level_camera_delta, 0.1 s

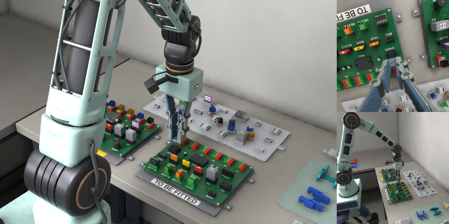R 39 690 944, 1 100 1, -81 0 59, 13. Base. Camera 749, 1 55 83, 100 -3 0

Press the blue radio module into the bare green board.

R496503494499500500495 B500500500
